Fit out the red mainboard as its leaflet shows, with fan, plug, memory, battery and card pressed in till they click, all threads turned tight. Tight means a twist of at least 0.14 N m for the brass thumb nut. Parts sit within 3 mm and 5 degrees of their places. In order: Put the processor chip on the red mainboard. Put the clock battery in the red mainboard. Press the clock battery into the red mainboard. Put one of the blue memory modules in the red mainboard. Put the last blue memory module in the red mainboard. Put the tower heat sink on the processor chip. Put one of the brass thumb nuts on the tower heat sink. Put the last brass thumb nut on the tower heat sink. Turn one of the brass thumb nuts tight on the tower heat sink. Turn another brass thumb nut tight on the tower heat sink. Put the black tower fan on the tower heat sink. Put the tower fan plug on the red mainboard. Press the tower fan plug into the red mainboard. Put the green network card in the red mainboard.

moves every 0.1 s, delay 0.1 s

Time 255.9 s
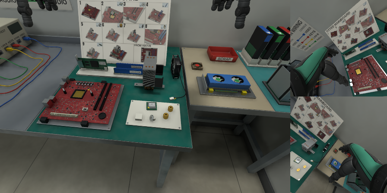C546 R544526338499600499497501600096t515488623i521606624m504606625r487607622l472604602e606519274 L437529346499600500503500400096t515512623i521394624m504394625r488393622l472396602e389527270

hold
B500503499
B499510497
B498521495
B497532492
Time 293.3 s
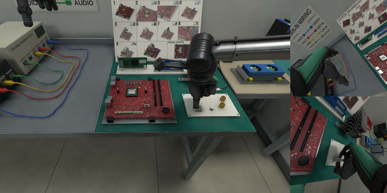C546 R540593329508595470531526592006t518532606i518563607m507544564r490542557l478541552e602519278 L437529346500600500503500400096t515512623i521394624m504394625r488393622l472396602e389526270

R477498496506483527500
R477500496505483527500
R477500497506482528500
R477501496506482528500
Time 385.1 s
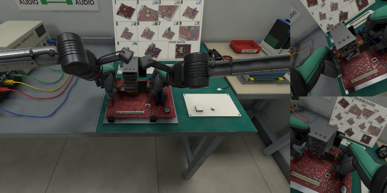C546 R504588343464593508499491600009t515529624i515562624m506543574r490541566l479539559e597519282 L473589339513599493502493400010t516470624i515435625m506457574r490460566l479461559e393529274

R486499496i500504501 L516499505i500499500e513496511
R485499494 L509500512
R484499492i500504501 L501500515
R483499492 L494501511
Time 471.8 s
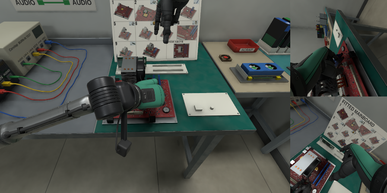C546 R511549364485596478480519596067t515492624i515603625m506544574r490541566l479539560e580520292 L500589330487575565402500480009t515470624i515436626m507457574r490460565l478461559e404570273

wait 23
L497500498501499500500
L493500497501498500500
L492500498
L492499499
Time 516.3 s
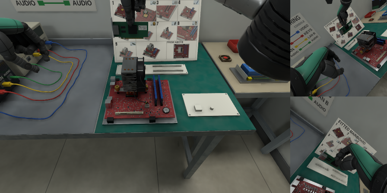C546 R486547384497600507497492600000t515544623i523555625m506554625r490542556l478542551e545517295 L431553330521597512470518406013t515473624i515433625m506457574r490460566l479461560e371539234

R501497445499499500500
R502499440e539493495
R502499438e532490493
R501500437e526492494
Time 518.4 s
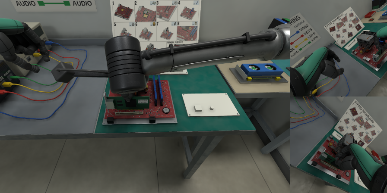C546 R487577323497600507496493600000t515544623i523554625m506554625r490543556l478542551e574522294 L431553330521597512470518406013t515473624i515433625m506457574r490460566l479461560e371539234

R500508499500498501500
R499506499
R499504500
R500503500t507543469m498473481
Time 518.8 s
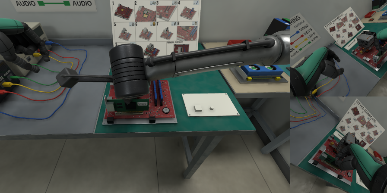C546 R486580322496600507494493600000t515544623i523554625m506554625r490543556l478542551e575523294 L431553330521597512470518406013t515473624i515433625m506457574r490460566l479461560e371539234

R501502499
R501502498
hold
R500502500500500501500
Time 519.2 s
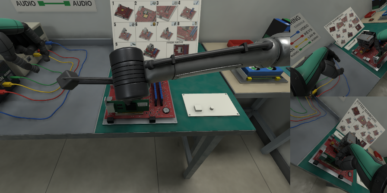C546 R486581322496600507494493600000t515544623i523554625m506554625r490543556l478542551e575524294 L431553330521597512470518406013t515473624i515433625m506457574r490460566l479461560e371539234

R500502501
R500502502500500500500
R500502502
hold
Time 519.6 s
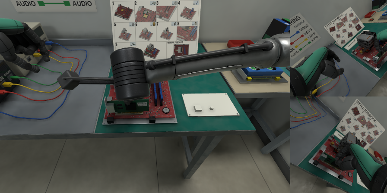C546 R486581323495600507494493600000t515544623i523554625m506554625r490543556l478542551e575524294 L431553330521597512470518406013t515473624i515433625m506457574r490460566l479461560e371539234

R500503499
R500505499
R500506500
R500507500
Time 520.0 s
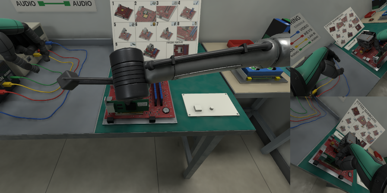C546 R486581323495600507494492600000t515544623i523554625m506554625r490543556l478542551e575524294 L431553330521597512470518406013t515473624i515433625m506457574r490460566l479461560e371539234

L500500501
hold
hold
R500503500
R500500500
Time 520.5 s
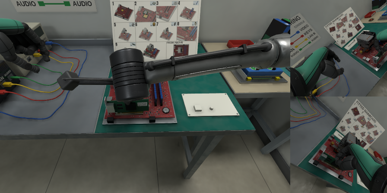C546 R486581323495600508494492600000t515545623i523555625m506554625r490543556l478542551e575524295 L431553331521597512470518406013t515473624i515433625m506457574r490460566l479461560e371539235

R499500500
R498500500500500501500
R498501499
R499502500500500502500
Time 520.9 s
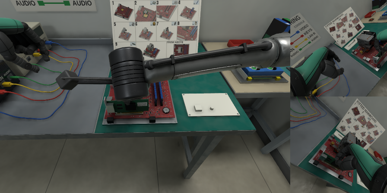C546 R486580322495600507494493600000t515544623i523554625m506554625r490543556l478542551e575524294 L431553330521597512470518406013t515473624i515433625m506457574r490460566l479461560e371539234

R500503500500500503500
R502504500500501503500t507543470m498473480
R502504501
R502505501
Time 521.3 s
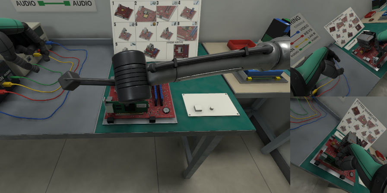C546 R486581322492599507495493600000t515544623i523554625m506554624r490543556l478542551e576525294 L431553330521597512470518406013t515473624i515433625m506457574r490460566l479461560e371539234

R502505501500500500500
hold
hold
R502502502e499498500
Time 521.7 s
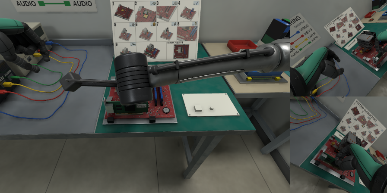C546 R486581322491599508494492600000t515544623i523554625m506554624r490543556l478542551e576525294 L431553330521597512470518406013t515473624i515433625m506457574r490460566l479461560e371539235

R501500502e500497500
R502500502e501497499
Re502499499
R503501501
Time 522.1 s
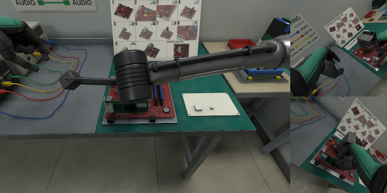C546 R486581322492599507494492600000t515544623i523554625m506554624r490543556l478542551e576524294 L432552330521597512470518406013t515473624i515433625m506457574r490460566l479461560e371539234

hold
R502502502
R502503501
R502504501
hold
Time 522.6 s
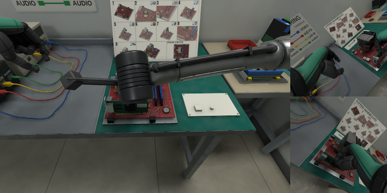C546 R486581322491599507494492600000t515544623i523554625m506554624r490543556l478542551e577524294 L431553330521597512470518406013t515473624i515433625m506457574r490460566l479461560e371539234

R502504502
Rt506543471i495475486m498473480
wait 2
R502508501
R502512501
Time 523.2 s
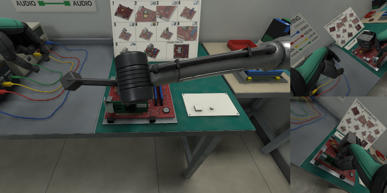C546 R486581322491599507494492600000t515544623i523554625m506554624r490543556l478542551e576524294 L432553330521597512470518406013t515473624i515433625m506457574r490460566l479461560e371539235

R502517501
R502521501t509545466m498476485
R502524501
hold
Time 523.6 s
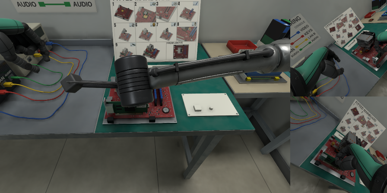C546 R486582323491599509494491599000t515545623i523555625m506554624r490543556l478542551e576526295 L431553331521597513470519406013t515473624i515433625m506457574r490460566l479461560e371539235

R502518503
R499502504499500500500
hold
L500500502
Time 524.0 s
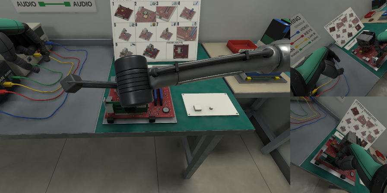C546 R486581322491599508494491599000t515545623i523555625m506554625r490543556l478542551e576525294 L431553330521597512470518406013t515473624i515433625m506457574r490460566l479461560e371539235

hold
hold
R502501505
R504500506499501500500
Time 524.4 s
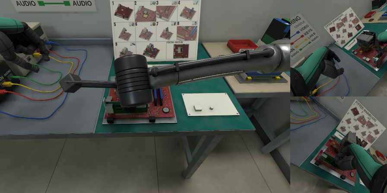C546 R486582322491599509494491599000t515545623i523555625m506554625r490543556l478542551e576526294 L431552330521597512470519406013t515473624i515433625m506457574r490460566l479461560e371539235

hold
hold
hold
R503498505
R502497505
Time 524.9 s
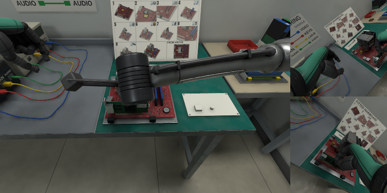C546 R486582322491599508494492600000t516544623i523554625m506554625r490543556l478542551e577526294 L431553330521597512470519406013t515473624i515433625m506457574r490460566l479461560e371539235

hold
R503497504
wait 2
R502498504t503526486i497487494m499487493
R502499504t500501500i500500501m500499500
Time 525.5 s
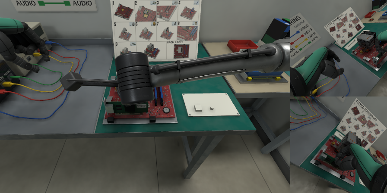C546 R486581322491599507494492600000t516544623i523554625m506554625r490543556l478542551e577526294 L432553330521597512470518406013t515473624i515433625m506457574r490460566l479461560e372539234

Rt500499500i500501500m499501500
R501498503t500500499i501502500m499502500
R501490501t499500499i500503500m499503500
R503479500t499500499i500504500m500503500e502489497
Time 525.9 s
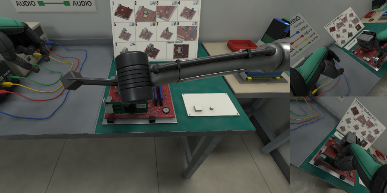C546 R486581323491599508495492600001t517539624i523556625m507555625r490543556l478542551e577525294 L431553330521597512470518406013t515473624i515433625m506457574r490460566l479461560e371539234

R511465499t499492499i500509500m500508500r500499504l500499503e513481492
R521457497t499490500i500507500r500499503
R531458499500499500500t499492501i501503500r500498506l501498506
R538464502500497501500r500499504
